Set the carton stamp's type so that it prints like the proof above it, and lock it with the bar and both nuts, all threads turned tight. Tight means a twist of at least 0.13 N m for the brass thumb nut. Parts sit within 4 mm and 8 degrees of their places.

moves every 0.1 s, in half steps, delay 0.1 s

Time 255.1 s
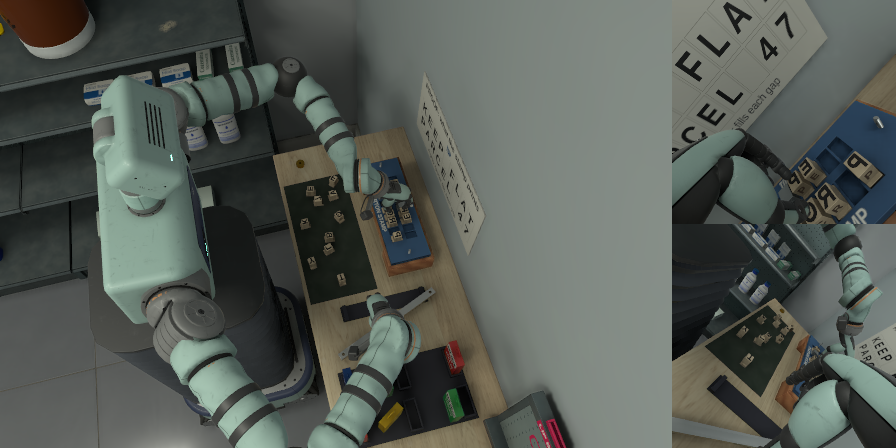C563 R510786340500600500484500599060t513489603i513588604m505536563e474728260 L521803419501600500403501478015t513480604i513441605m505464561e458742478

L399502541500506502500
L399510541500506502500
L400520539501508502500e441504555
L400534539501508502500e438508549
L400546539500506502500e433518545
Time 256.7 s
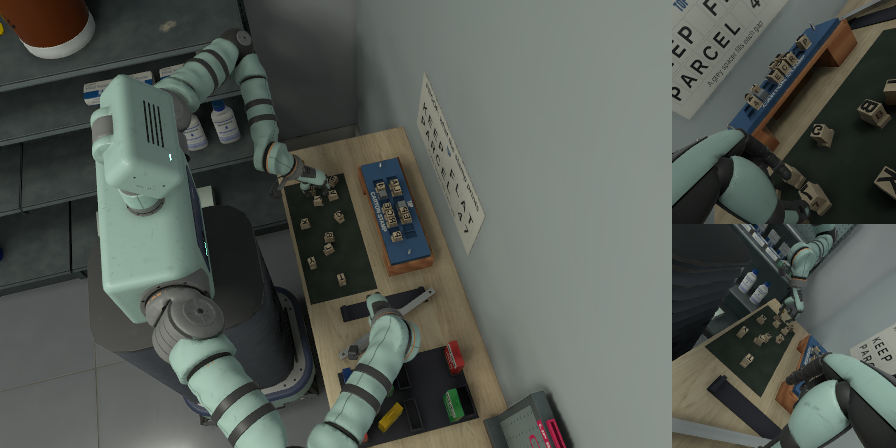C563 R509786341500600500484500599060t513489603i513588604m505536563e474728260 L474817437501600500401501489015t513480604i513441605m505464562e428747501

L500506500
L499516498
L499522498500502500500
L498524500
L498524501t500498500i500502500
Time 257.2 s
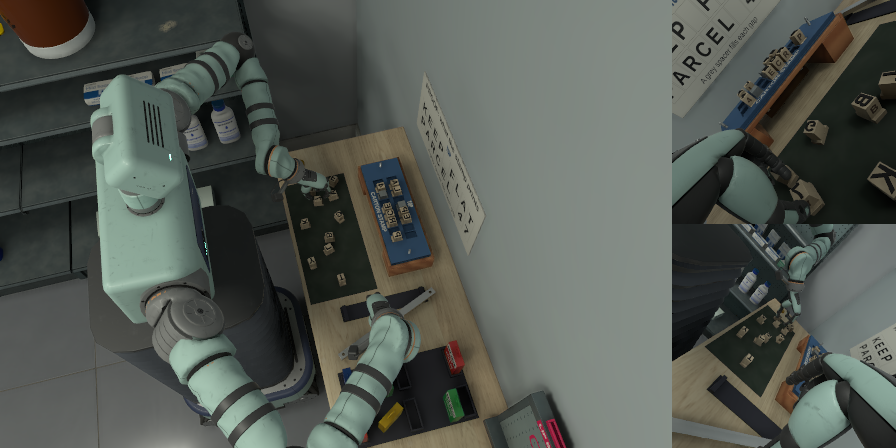C563 R509786341500600500484500599060t513489603i513588604m505536563e474728260 L474822437500600500401500490015t513480604i513441605m505464562e428750500

L498516500t500496500i500504500
L498508500
L498502500t500497500i500504500
Lt500497500i500504500
L498498501i500504500
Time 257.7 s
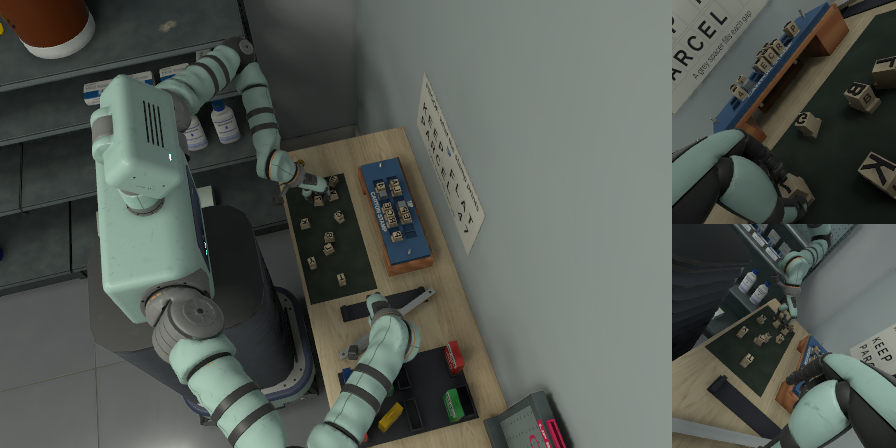C563 R509786341500600500484500599060t513489603i513588604m505536563e474728260 L474825437500600500401500490009t513476604i513446605m505464562e427752500

Lt500501500i500501500
Lt500498499i500504499
Lt500493498i501507497m500500498
L500496500t501490497i502510497m500500497
L500488500
L498478500t501490498m500500497
L500460500m500500497
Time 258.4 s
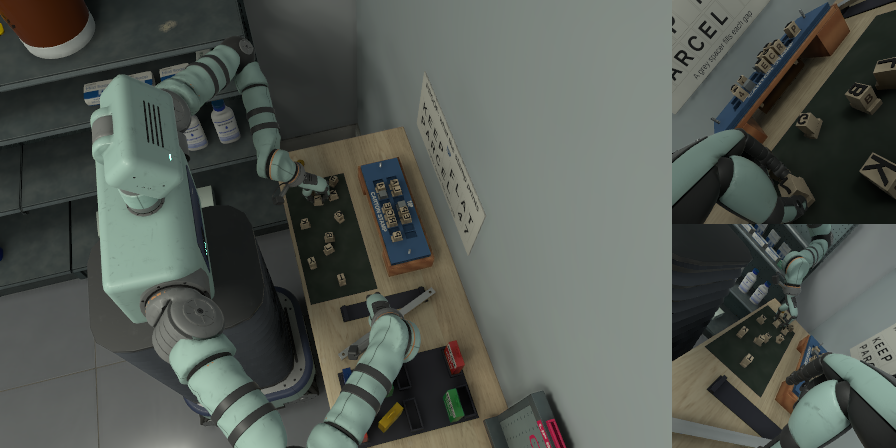C563 R509786341500600500484500599060t513489603i513588604m505536563e474728260 L475823437500600500401500490007t513475604i514448605m505463559e427751500

L506442501500498500500e511460507
L524428504500496500500m500500497e519448505
L546424505500496502500e525446500
L570436509500494502500e533452492
L591450515500492500500m500500498e536464486
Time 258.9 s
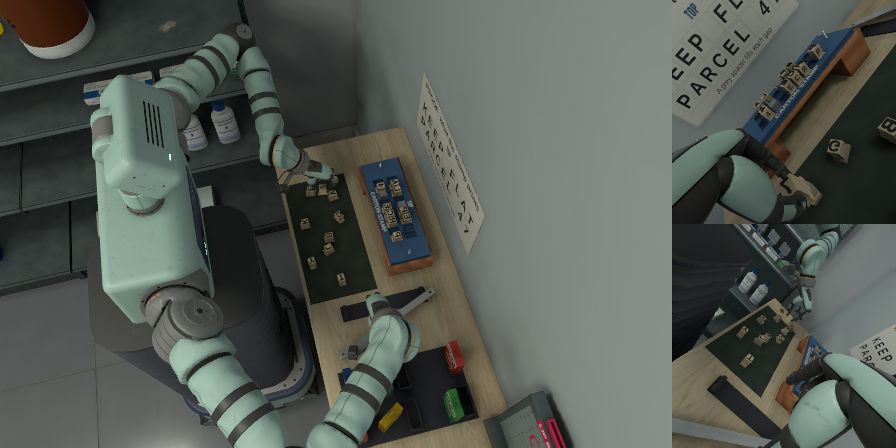C563 R509786341500600500484500599060t513489603i513588604m505536563e474728260 L482807438500600500401500487006t513474604i514448605m506463555e433738501

L601470515500490498500e543480478
L602486513500490498500
L594492513500492498500
L580496512500492498500m500499499
L555498510
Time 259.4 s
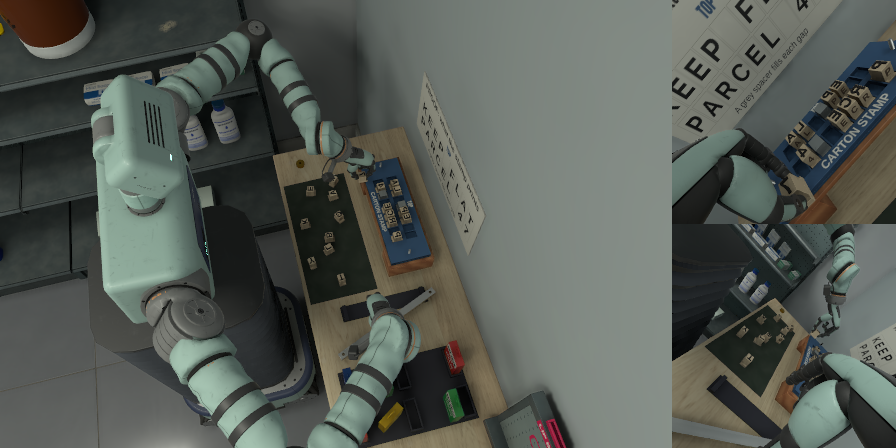C563 R510786341500600500484500599060t513489603i513588604m505536563e474728260 L509801442500600500402500478006t513474604i514448605m506463554e444736494

L533498506500498498500
L514498503
hold
hold
hold
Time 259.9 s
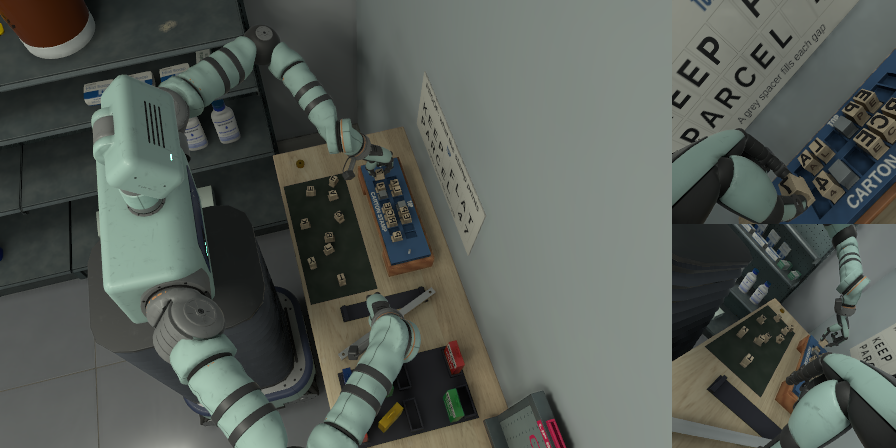C563 R509786341500600500484500599060t513489603i513588604m505536563e474728260 L516801443500600500403500477007t513474604i514448605m506462553e446736492

hold
hold
L498500500
Lt502491497
hold
hold
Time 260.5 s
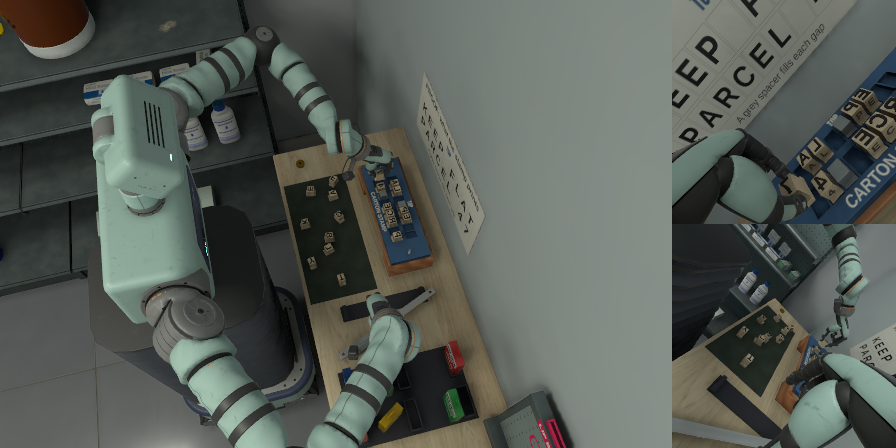C563 R509786341500600500484500599060t513489603i513588604m505536563e474728260 L516802443500600500403500477007t513474604i514448605m506462553e446737492

L498502501500498500500
L496508501500496500500
L496518501500496500500
L498524501500496500500
L498522501
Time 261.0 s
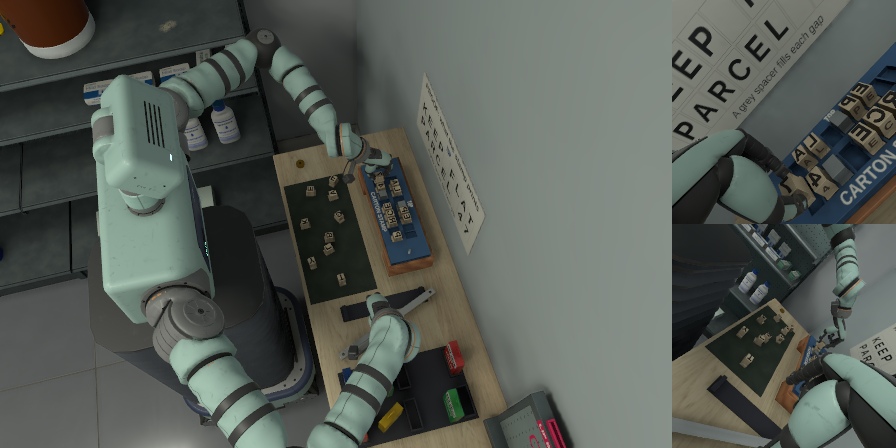C563 R509786341500600500484500599060t513489603i513588604m505536563e474728260 L516805443500600500403500474007t514474604i514448605m506462553e446738491

L496518501
L498512500
L498506500
L498504501
Lt501493498i501507498
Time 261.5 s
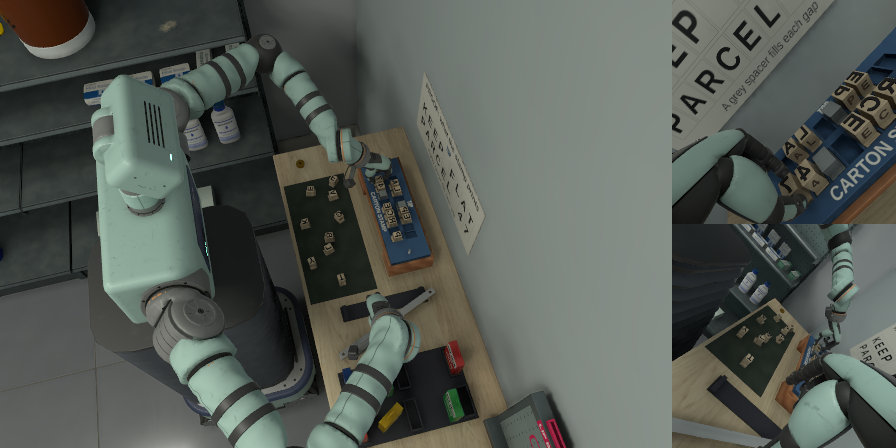C563 R509786341500600500484500599060t513489603i513588604m505536563e474728260 L516810443500600500404500474007t514474604i514448605m506462553e446742491

Lt500498499i500502499
Lt500501500i500499500
Lt500501500i500499500
Lt500502500i500498500
Lt500502500i500498500
Lt500503500i500497500
Lt500503500i500496500m500501503
